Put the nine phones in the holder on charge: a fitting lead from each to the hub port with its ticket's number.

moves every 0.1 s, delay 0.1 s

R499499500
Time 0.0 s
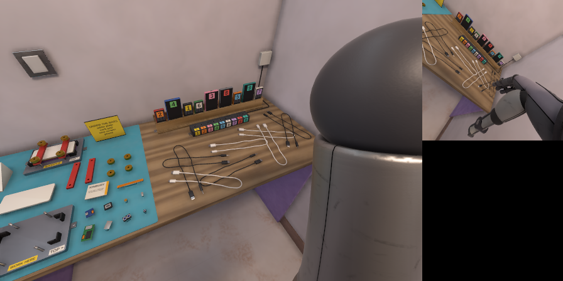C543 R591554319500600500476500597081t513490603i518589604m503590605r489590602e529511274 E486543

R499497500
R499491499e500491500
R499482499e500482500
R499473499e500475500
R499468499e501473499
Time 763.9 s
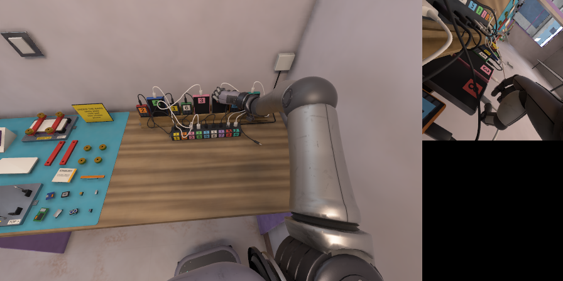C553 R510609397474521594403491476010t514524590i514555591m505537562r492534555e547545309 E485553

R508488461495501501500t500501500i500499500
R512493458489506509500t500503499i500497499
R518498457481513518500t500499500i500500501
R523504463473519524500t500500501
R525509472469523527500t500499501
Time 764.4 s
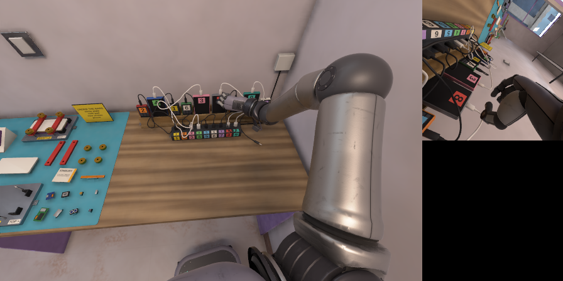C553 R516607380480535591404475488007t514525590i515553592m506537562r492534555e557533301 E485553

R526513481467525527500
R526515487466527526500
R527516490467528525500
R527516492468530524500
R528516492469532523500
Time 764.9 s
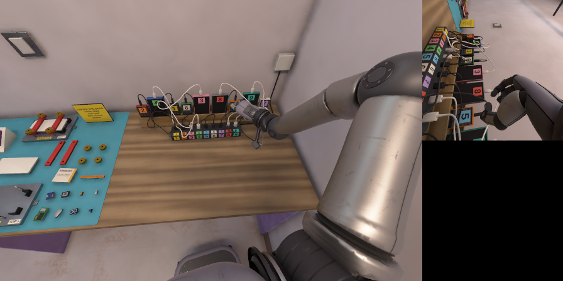C553 R528614372491571570428447544008t514525591i515553592m506537562r492534555e566531296 E485553

R528515492470535522500
R528515490472537521500
R528514488474538520500
R528514486477540520500
R528515485480541521500
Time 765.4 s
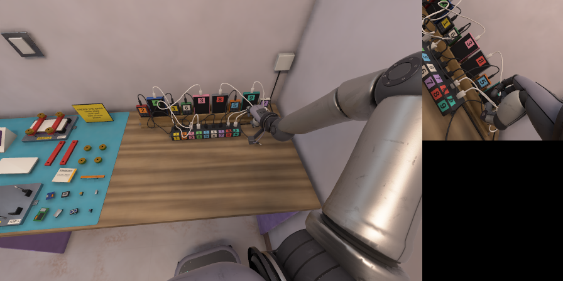C553 R541622367492592537483462591008t514525591i515553592m506537562r492534555e565527293 E485553

R528519484483542522500
R527524485486542522500
R523534488489537519500
R518540493492530516500
R511541498496518510500
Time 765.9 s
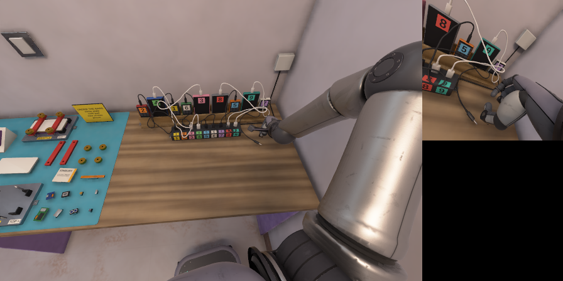C553 R552633360479595524548489587008t514525591i515553592m506537562r492534555e562531297 E485553

R506534501
R502521501
R500509500
R499501499500500500500
R499499499
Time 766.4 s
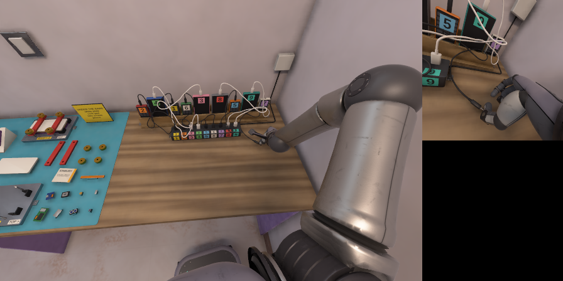C553 R554645360475594524558494582008t514525591i515553592m506537562r492534555e564538301 E485553

hold
R499501500
R494508503500501500500
R490516505500502500500
R488519507
R489519506
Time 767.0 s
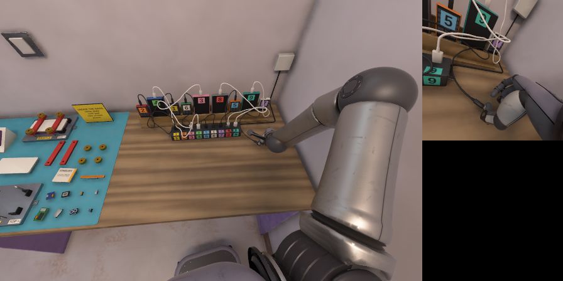C553 R552648362475594524559495581008t514525591i515553592m506537562r492534555e562542304 E485553

R493515504
R496511501
R499507500
R499504500
hold
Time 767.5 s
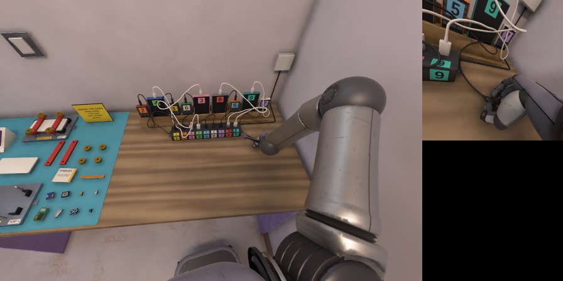C553 R550654363475594524559495580008t514525591i515553592m506537562r492534555e560547306 E485553

hold
Rt500504500i500495500
R500500499t500505500
Ri501494500
Ri501494499
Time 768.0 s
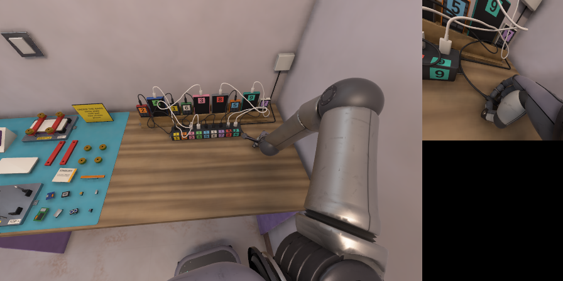C553 R550654363475594524559495580002t515529590i515549592m506537562r492534555e561547306 E485553

Rt500498500i500499499
R499500499t501506496i502492495m500500499r500500499
Rt502515491i503485489m500500497r500500497
Rt503521486i504481485
R499498499t502516491i502485489m500500497r500500498
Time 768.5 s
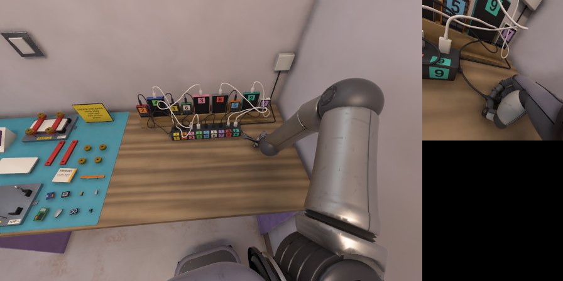C553 R550655363475594524559495580000t515530589i516546591m506537560r492534553e560547306 E485553

R499495500t502513494i502487492m500500497r500500498
R499492500t501509496i501490495r500500498
R499492500m500500497r500500498
Rr500500498
hold
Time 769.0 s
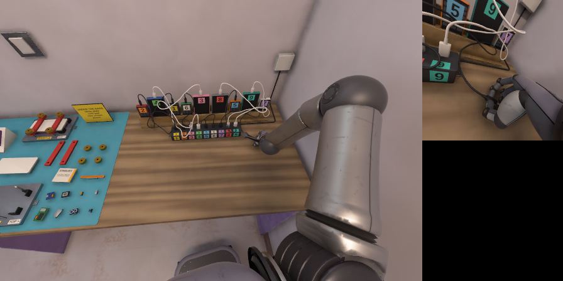C553 R550653363475594524559495580000t513530590i520545592m506537555r492534550e560545306 E485553

R500499499t503510495i498491494m500500498r500501498
hold
hold
Rt503510495m500501499r500501499
R499499499
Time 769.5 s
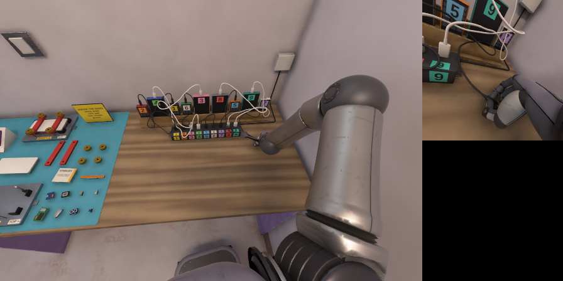C553 R551653363475594524559495580000t515530590i516546592m506537553r492536548e560545306 E485553

R497498493500506500500
R496497486500512500500
R494496479500517500500
R493496475500519499500e486493502
R491497473500520499500e487494502
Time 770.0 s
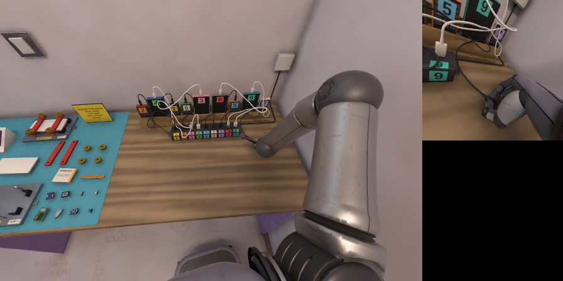C553 R549652358480594528572495569000t515530590i516546592m506538553r492536547e556543306 E485553

R490498472500520500500e485496503
R489499470500520500500e485497503
R487499468500521500500
R484500466500521499500
R482501465500522499500
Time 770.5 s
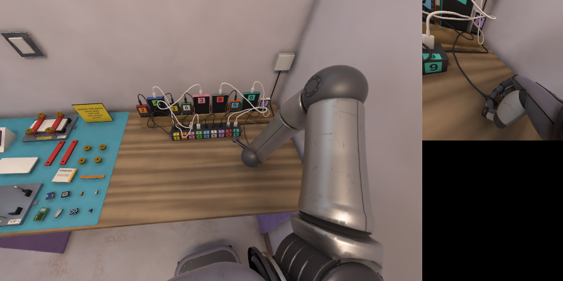C553 R544651345490594533590495543000t515530590i516546592m506538553r492536547e549542308 E485553

R482502466500522500500
R483502469499521500500
R486504474499518500500
R489507480500514500500t502508496i502492495
R493507487500508500500t501504498i501497498
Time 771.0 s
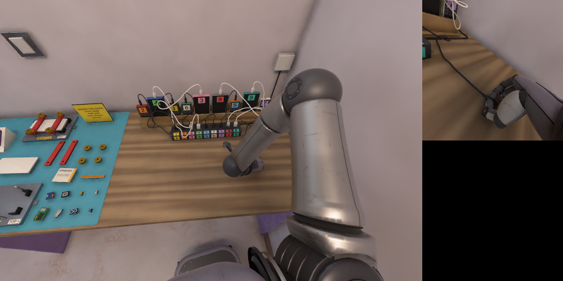C553 R539652333499594534598495516000t515530590i516546592m506538553r492536547e544545310 E485553

Rt500499500i499500500
R498501497t500498500i498501500
R499499499t500497500i499502499
Rt500496500i499504499
Rt499493501i498509499m500499503r500499503
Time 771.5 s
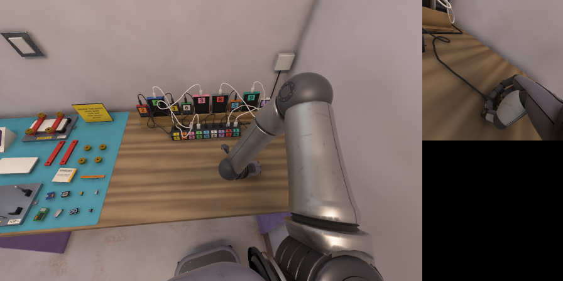C553 R537654331501594534599495512005t515526590i516549591m506538553r492536547e542547311 E485553

Rt499496500i499507500m500500505r500499504
Rt499499500m500500505r500499505
Rm500500505r500499504
Rm500499504r500499504
R499494499m500499503
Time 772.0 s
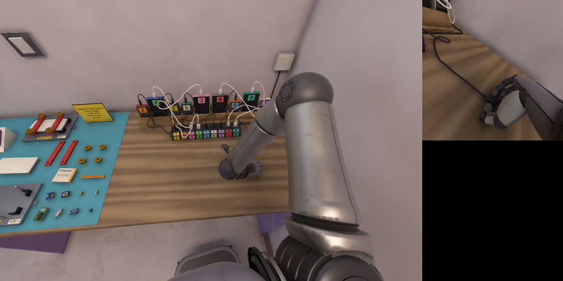C553 R537654331501594534599495512011t514523590i515556591m506537560r492534554e542547311 E485553

R499487499
R499477499500496500500m500500501
R500470499500490500500
R500475499500490500500
hold
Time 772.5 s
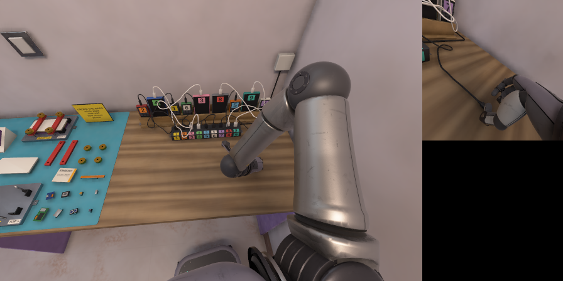C553 R537645331498594534598495520010t514523590i515556591m506536562r492534555e545539307 E485553

R499495499
hold
hold
R499496502498491498500t500502500i500498500
R498493505494482496500i500498499
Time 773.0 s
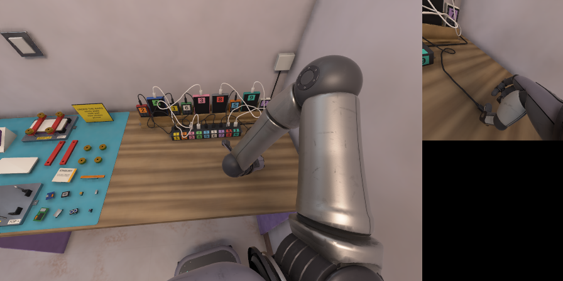C553 R537644331497594533597495524010t514524590i515555591m506536562r492534555e545537306 E485553

R497492509489469494500i500498500
R497494511485460494500t501504499i501496499m500500499r500500499
R497496512483454495500t500500501i500500501m500500501r500500501
R497497511481452497500t501504499i501496499m500500499r500500499
R497498511480451500500t500498501i500501501m500500501r500500501
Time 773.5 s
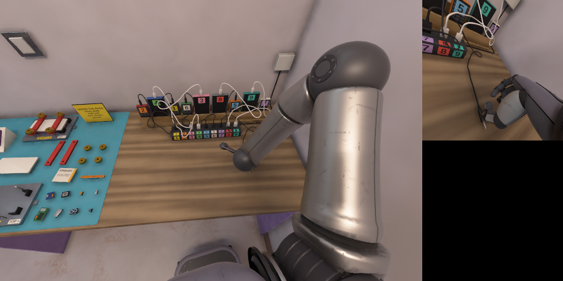C553 R536642335491599508567500574005t515527590i515552591m506536562r492534555e548529301 E485553

R497498511479451503500
R497499510479452507500
R497499509480452510500t500499500
R497500507482452514500
R498500505484452516500
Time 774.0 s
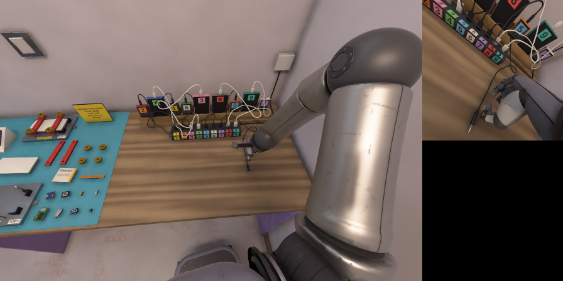C553 R535642339489595470498530596007t515525591i515553592m506536563r492534556e551526299 E485553

R499501503486452519500
R500501501489453521500
R501501499492453523500e530540511
R501501498495453524500
R501501496499453524500
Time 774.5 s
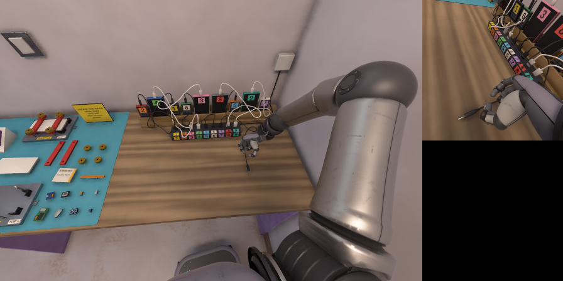C553 R535643339492585448427530561007t515525591i515553592m506536563r492534556e563541303 E485553

R501501495502454524500
R501502494505456522500
R501503494506459520500
R500504494506467516500
R500505495505476511500
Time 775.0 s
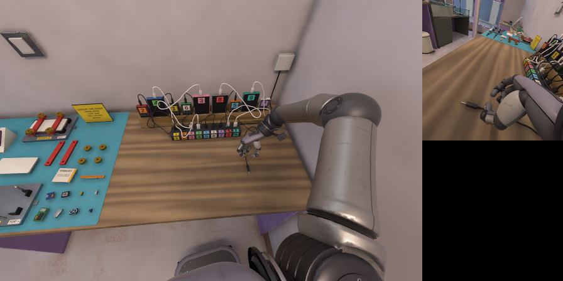C553 R536644337498587450400500503007t515525591i515553592m506536563r492534556e565557307 E485553

R499504496503487506500
hold
hold
hold
R500506492
R501513485501499500500
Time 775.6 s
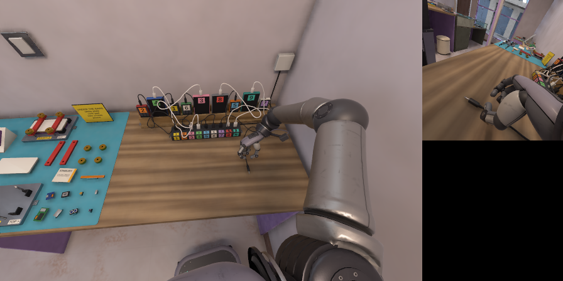C553 R536645336499588453400494492007t515525591i515553592m506536563r492534556e564560308 E485553

R501518482
R501518485
R500515491
R500512496
R499508498
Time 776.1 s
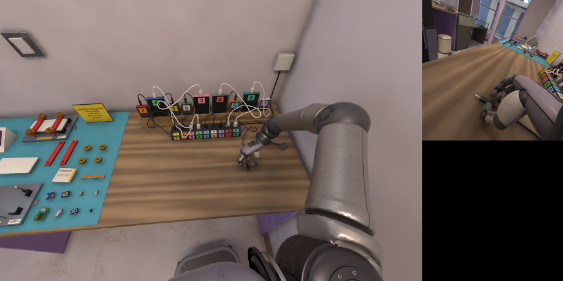C553 R537653331499588453401494491007t515525591i515553592m506536563r492534556e566562307 E485553

R499504499
R499502499
hold
hold
Rt499504501i500495500
Rt499505501
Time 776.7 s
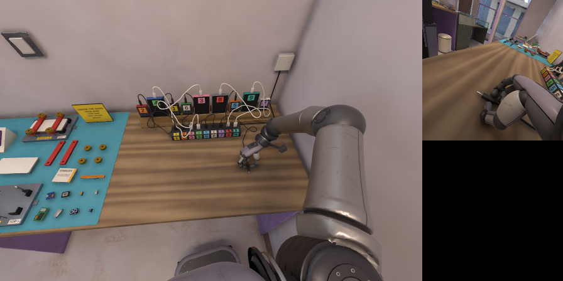C553 R537655331499589453401495491007t515525590i515553592m506536563r492534556e565563308 E485553

Rt499504500i500494499
Rt499503500i501494500
Rt499498500i500499500
Rt500508495i502491494m500500498r500500498
Rt502518489i504483486m500500497
